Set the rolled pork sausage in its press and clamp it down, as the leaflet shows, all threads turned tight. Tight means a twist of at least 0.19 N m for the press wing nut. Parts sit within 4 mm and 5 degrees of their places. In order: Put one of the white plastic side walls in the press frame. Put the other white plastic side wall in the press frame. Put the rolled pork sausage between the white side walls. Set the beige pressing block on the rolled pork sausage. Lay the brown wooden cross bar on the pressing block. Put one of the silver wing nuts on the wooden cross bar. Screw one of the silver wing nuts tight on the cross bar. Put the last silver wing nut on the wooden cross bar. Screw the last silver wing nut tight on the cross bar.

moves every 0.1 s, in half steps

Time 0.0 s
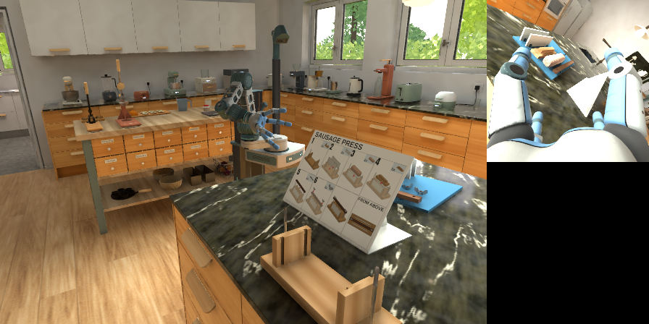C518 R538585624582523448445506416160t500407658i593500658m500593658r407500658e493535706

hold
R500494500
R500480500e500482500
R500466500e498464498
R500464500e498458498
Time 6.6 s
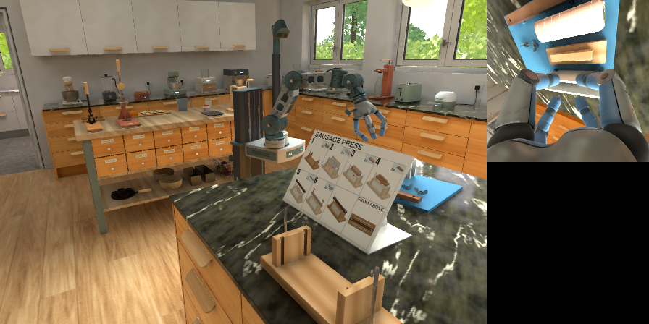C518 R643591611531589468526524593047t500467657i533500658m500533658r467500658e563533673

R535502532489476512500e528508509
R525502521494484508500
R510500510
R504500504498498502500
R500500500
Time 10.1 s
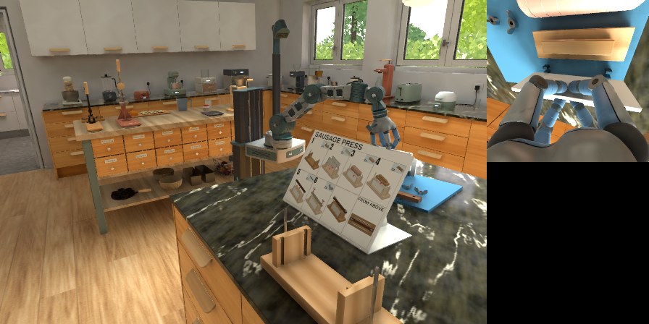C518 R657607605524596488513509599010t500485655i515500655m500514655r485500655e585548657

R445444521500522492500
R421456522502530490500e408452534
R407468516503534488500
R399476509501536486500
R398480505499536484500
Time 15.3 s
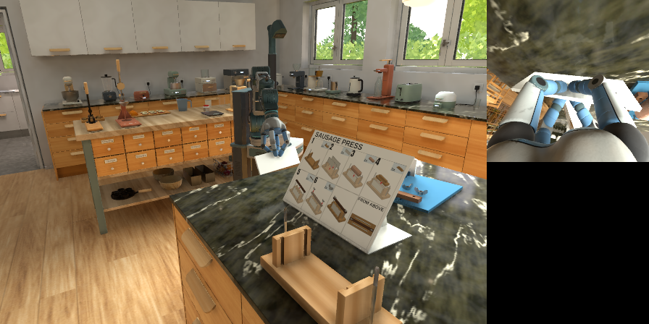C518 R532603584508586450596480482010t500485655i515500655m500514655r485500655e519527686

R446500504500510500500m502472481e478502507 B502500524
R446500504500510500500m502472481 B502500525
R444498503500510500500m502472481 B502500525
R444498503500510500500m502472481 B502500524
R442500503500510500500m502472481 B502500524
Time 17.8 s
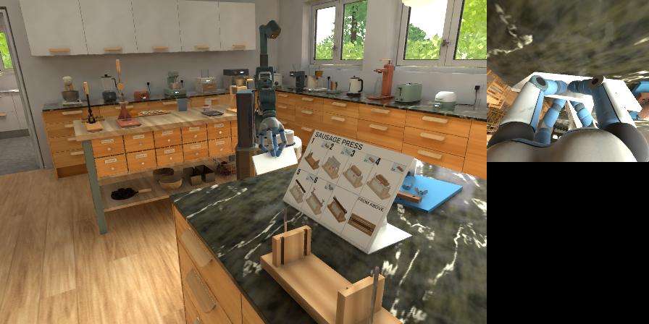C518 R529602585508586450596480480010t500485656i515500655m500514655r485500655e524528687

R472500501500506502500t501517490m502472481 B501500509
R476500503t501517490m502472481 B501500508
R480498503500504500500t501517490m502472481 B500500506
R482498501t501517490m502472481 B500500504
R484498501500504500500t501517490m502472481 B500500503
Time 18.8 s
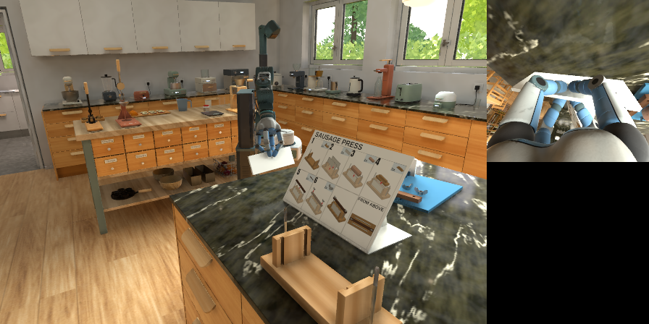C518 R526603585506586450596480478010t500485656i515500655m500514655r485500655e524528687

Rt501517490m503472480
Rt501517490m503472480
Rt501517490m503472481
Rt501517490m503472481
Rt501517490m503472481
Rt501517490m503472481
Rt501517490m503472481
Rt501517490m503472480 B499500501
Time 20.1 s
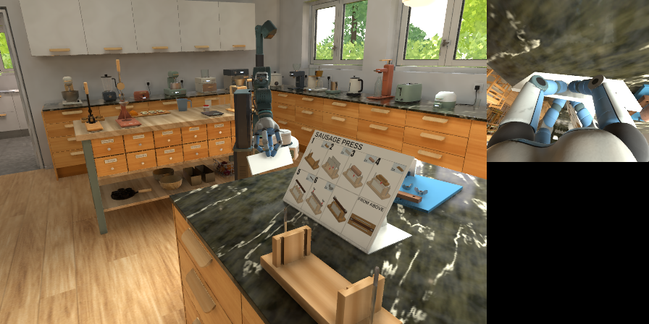C518 R524603585508586450596481481010t500485656i515500655m500514655r485500655e520528687

Rt501517490m503472480 B479500517
Rt501517490m503472480 B476500519
Rt501517490m503472480 B472499522
Rt501517490i471500480m503472480 B469499525
R500500500t501517490m503472480 B466499526
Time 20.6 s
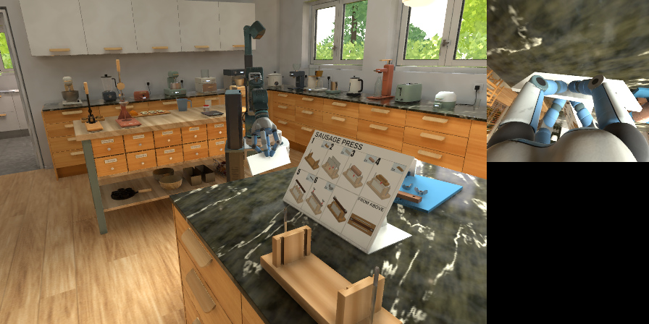C518 R522603585512586451597481489010t500485656i515500655m500514655r485500655e511528686

Rt501517490m503472480 B463499528
Rt501517490m503472480 B460499531
Rt501517490m503472480 B458499533
R500498500t501517490m503472480 B455498536
Rt501517490m503472480 B452498539
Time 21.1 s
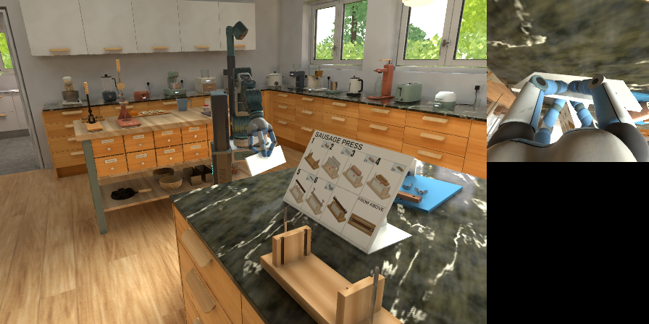C518 R519603584518586453598480502010t500485656i515500655m500514655r485500655e495528684

Rt501517490m503472480 B449498539
Rt501517490m503472480 B446498540
Rt501517490m503472480 B444498543
Rt501517490m503472480 B442497545
Rt501517490m503472480 B440497547
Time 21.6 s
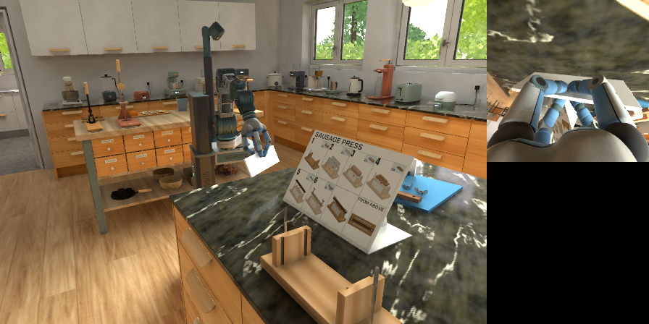C518 R514602583526586456596480518010t500485656i515500655m500514655r485500655e475528677

Rt501517490m503472480 B438497548
Rt501517490m503472480 B436497548
Rt501517490m503472480 B434497551
Rt501517490m503472480 B432497552
Rt501517490m503472480 B431496554
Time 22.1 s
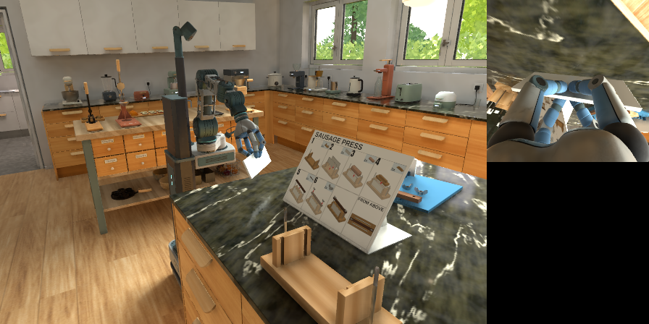C518 R509603580533586462591481536010t500485656i515500655m500514655r485500655e452528665

Rt501517490m503472480 B430496555
R502500502t501517490m503472480 B428496555
Rt501517490m503472480 B427496555
Rt501517490m503472480 B426496557
Rt501517490m503472480 B426496557
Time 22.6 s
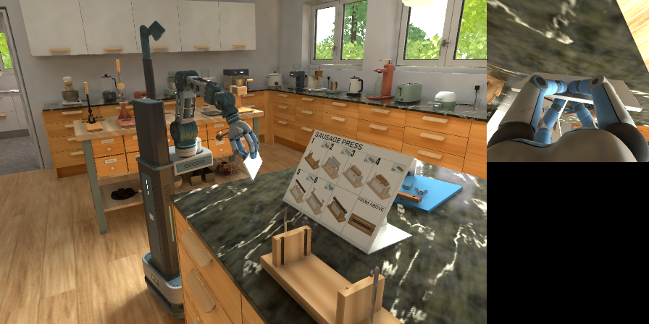C518 R504603576541586470581481555010t500485656i515500655m500514655r485500655e430528647

Rt501517490m503472480 B425496558
Rt501517490m503472480 B424495559
Rt501517490m503472480 B424495559
Rt501517490m503472480 B424495558
Rt501517490m503472480 B424495557
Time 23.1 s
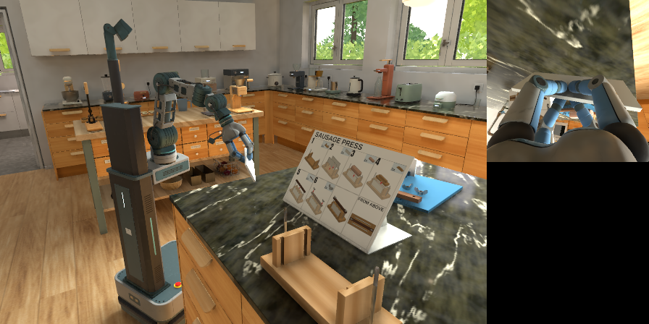C518 R500603572547586480567481572010t500485656i515500655m500514655r485500655e412528624

Rt501517490m503472480 B424495557
Rt501517490m503472480 B425496557
Rt501517490m503472480 B425496557
Rt501517490m503472480 B426495557
Rt501517490m503472480 B426495557
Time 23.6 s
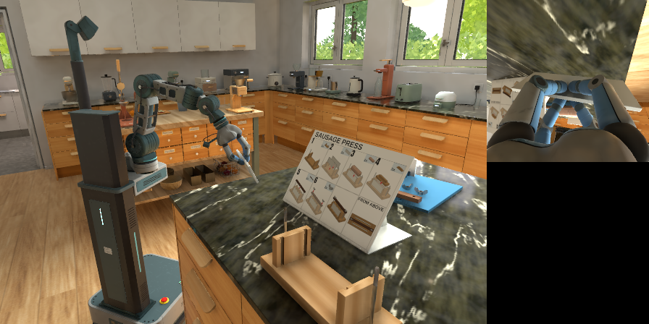C518 R497603566550586491548480585010t500485656i515500655m500514655r485500655e399528597

Rt501517490m503472480 B427496554
Rt501517490m503472480 B428496552
Rt501517490m503472480 B430496553
Rt501517490m503472480 B431496552
Rt501517490m503472480 B432497550
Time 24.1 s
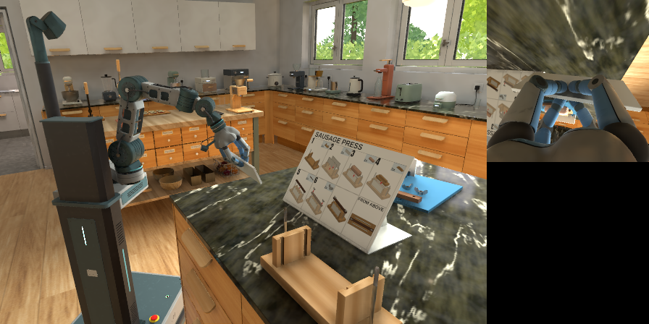C518 R495603560550586502529481594010t500485656i515500655m500514655r485500655e394528569

Rt501517490m503472480 B434497548
Rt501517490m503472480 B436497548
Rt501517490m503472480 B438497547
Rt501517490m503472480 B440497544
Rt501517490m503472480 B442498543
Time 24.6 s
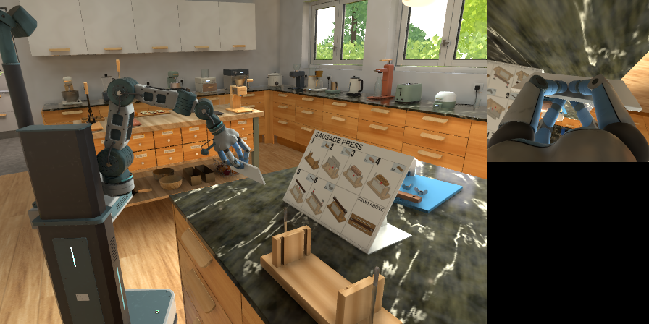C518 R495603554549586512511480597010t500485656i515500655m500514655r485500655e393528544

Rt501517490m503472480 B444498541
Rt501517490m504472480 B446498540
R500498500t501517490m504472480 B448498538
Rt501517490m504472480 B451498536
Rt501517490m504472480 B454499534
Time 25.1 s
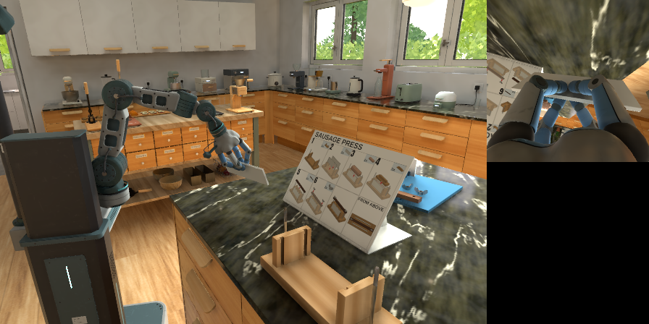C518 R496602549547586519496480598010t500485656i515500655m500514655r485500655e397528523

R500500500t501517490m504472480 B457499531
Rt501517490m504472480 B460499530
Rt501517490m504472480 B463499529
Rt501517490i470499479m504472480 B465499526
Rt501517490m504472480 B468499523
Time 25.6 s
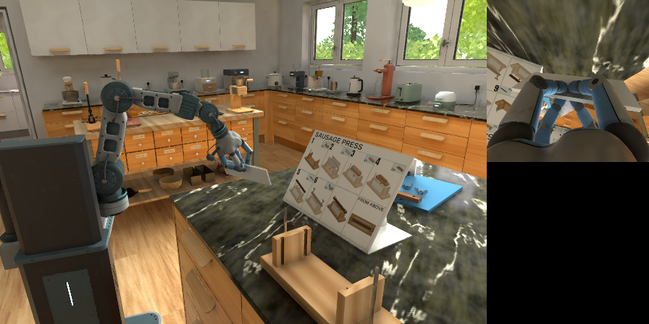C518 R497603546544586524485480597010t500485656i515500655m500514655r485500655e402528508

Rt501517490m504472480r527499482 B472499521
Rt501517490m504472480r527499482 B475500518
R500498500t501517490m504472480r527499482 B478500515
Rt501517490i470499479m504472480r527499482 B482500514
Rt501517490i470499479m504472480r527499482 B485500513
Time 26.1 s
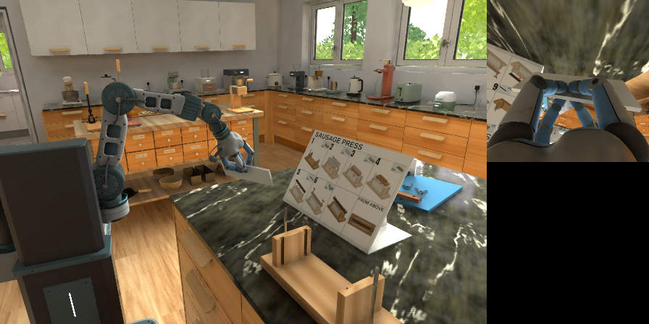C518 R498602543543586527479480596010t500485656i515500655m500514655r485500655e406528499

Rt501517490i470499479m504472480r527499482 B488500510
Rt501517490i470499479m504472480r527499482 B491500508
Rt501517490i470499479m504472480r527499482 B495500505
Rt501517490i470499479m504472480r527499482
Rt501517490i470499479m504472480r527499482
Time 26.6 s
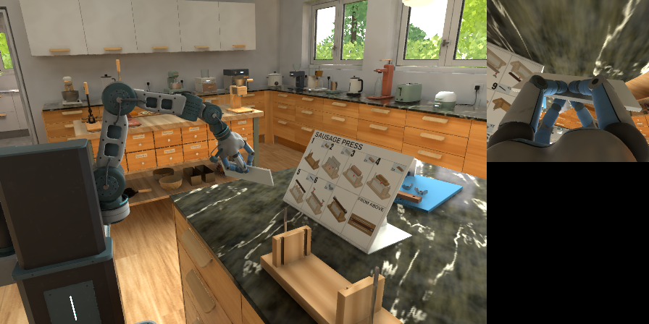C518 R498602542542586528477480595010t500485656i515500655m500514655r485500655e407528496

Rt501517490i470499479m504472480r527499482
Rt501517490i470499479m504472480r527499482
Rt501517490i470499479m504472480r527499482
Rt501517490i470499479m504472480r527499482
Rt501517490i470499479m504472480r527499482
Rt501517490i470499479m504472480r527499482
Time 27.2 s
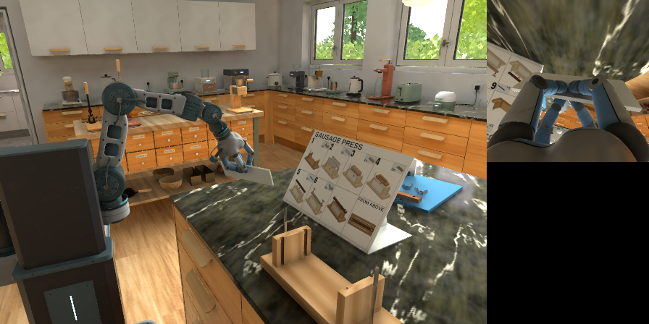C518 R498602543542586528477480595010t500485656i515500655m500514655r485500655e407528496

Rt501517490i470499479m504472480r527499482
Rt501517490i470499479m504472480r527499482
Rt501517490i470499479m504472480r527499482
Rt501517490i470499479m504472480r527499482 B497500501
Rt501517490i470499479m504472480r527499482 B491500503
Rt501517490i470499479m504472480r527499482 B481500506
Rt501517491i470499479m504472480r527499482 B472500509
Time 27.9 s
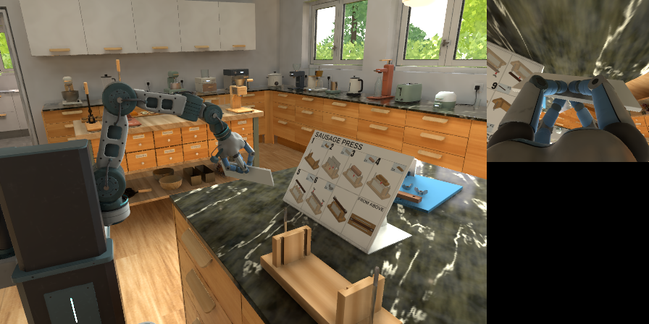C518 R499602541542586528476481595010t500485656i515500655m500514655r485500655e408528493

Rt501517491i470499479m504472480r527499482 B463500511
Rt501517490i470499479m504472480r527499482 B455500514
Rt501517490i470499479m504472480r527499482 B448499517
Rt501517490i470499479m504472480r527499482 B442499520
Rt501517490i470499479m504472480r527499482 B437499521
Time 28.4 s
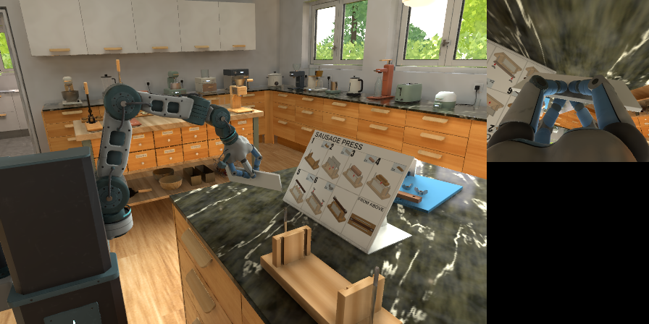C518 R506602526540586531470481593010t500485656i515500655m500514655r485500655e418528473

R500500500t501517490i470499479m504472480r527499482 B434499523
Rt501517490i470499479m504472480r527499482 B432499525
Rt501517490i470499479m504472480r527499482 B432498525
Rt501517490i470499479m504472480r527499482 B432498524
Rt501517490i470499479m504472480r527499482 B434499522
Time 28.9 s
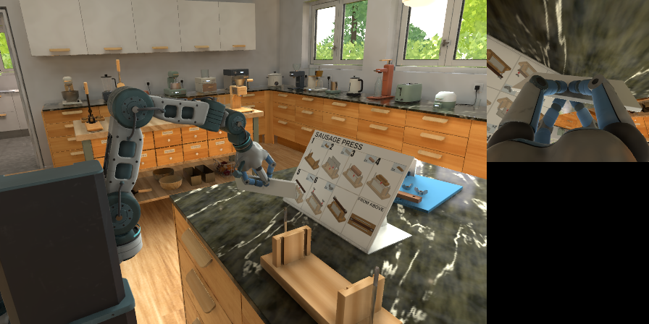C518 R517603507537586534462480590010t500485656i515500655m500514655r485500655e434528446

Rt501517490i470499479m504472480r527499482 B437499520
Rt501517490i470499479m504472480r527499482 B442499521
R498498502t501517490i470499479m504472480r527499482 B448499519
R500498500t501517490i470499479m504472480r527499482 B455499515
Rt501517490i470499479m504472480r527499482 B463499513
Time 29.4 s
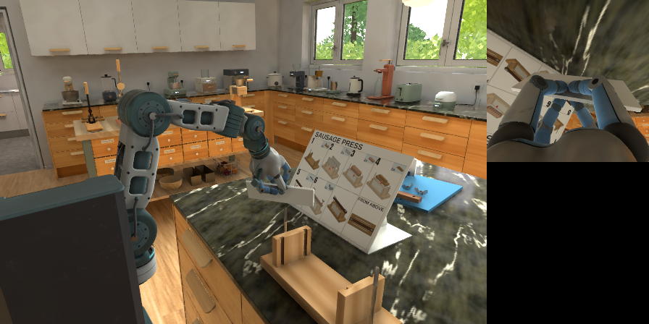C518 R528602490534586537455480587010t500485656i515500655m500514655r485500655e450528424

Rt501517490i470499479m504472480r527499482 B472500509
Rt501517490i470499479m504472480r527499482 B481500505
Rt501517490i470499479m504472480r527499482 B490500503
Rt501517490i470499479m504472480r527499482
Rt501517490i470499479m504472480r527499482
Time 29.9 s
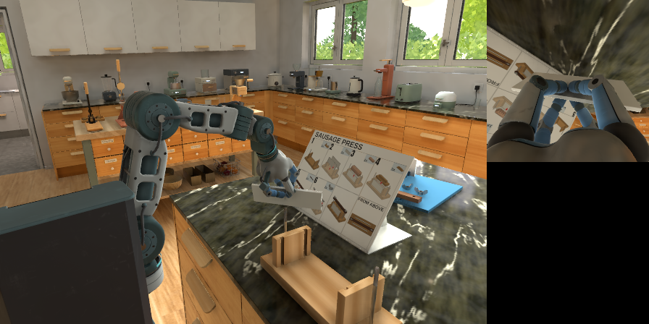C518 R532602485534586538454480586010t500485656i515500655m500514655r485500655e455528417

Rt501517490i470499479m504472480r527499482
Rt501517490i470499479m504472480r527499482
Rt501517490i470499479m504472480r527499482
Rt501517490i470499479m504472480r527499482
Rt501517490i470499479m504472480r527499482
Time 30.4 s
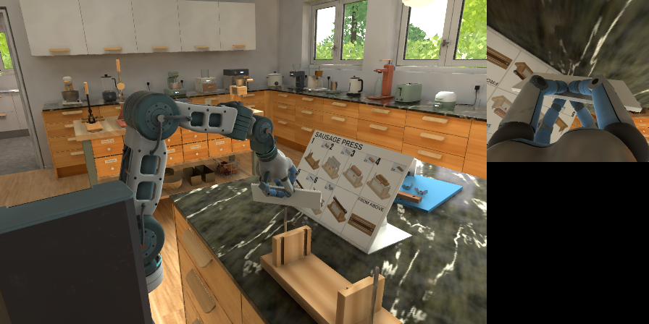C518 R531602486534586538454480586010t500485656i515500655m500514655r485500655e455528418

Rt501517490i470499479m504472480r527499482
Rt501517490i470499479m504472480r527499482
Rt501517490i470499479m504472480r527499482
R498496498t501517490i470499479m504472480r527499482
R495484488502504500500t501517490i470499479m504472480r527499482
R489468473502508502500t501517490i470499479m504472480r526499483
R484446453502512504500t501517490i470499479m504472480r526499483
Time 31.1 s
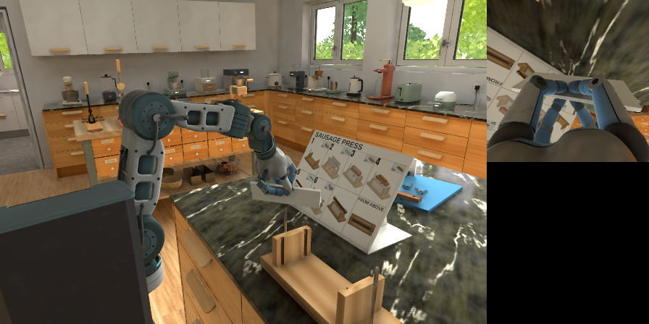C518 R530599483534586537456479587010t500485656i515500655m500514655r485500655e452527415

R481432437502516504500t501517490i470499479m504472480r526499483
R479428427502520504500t501517490i470499478m504472480r526499482
R480432419502522504500t501517490i470499478m504472480r526499482
R484438413498522502500t501517490i470499479m504472480r526499483
R486442409496522502500t501517490i470499479m504472480r526499483
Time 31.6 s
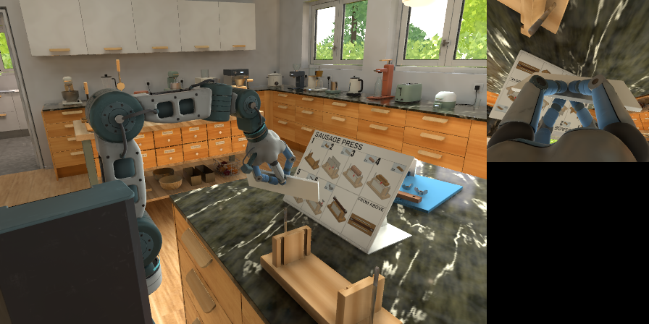C518 R525582464539586532473477593010t500485656i515500655m500514655r485500655e440525404

R490450405494524502500t501517490i470499479m504472480r526499483
R495458402490524502500t501517490i470499479m504472480r526499483e469502473
R499468400484524503500t501517490i470499479m504472480r526499483
R505476400480524507500t501517490i470499479m504472480r526499483
R508486406477524511500t501517490i470499479m504472480r526499483
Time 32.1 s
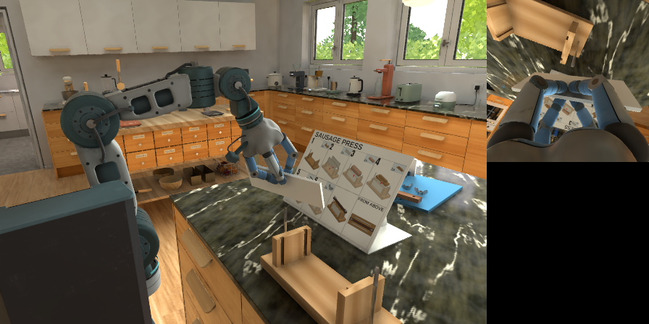C518 R524572438542590515494487599010t500485656i515500655m500514655r485500655e432526399

R514496411475524515500t501517490i470499479m504472480r526499483
R520508413473524517500t501517490i470499479m504472480r526499483
R526522417475524519500t501517490i470499479m504472480r526499483
R534542421481524519500t501517490i470499479m504472480r526499483
R541556426485524519500t501517490i470499479m504472480r526499483
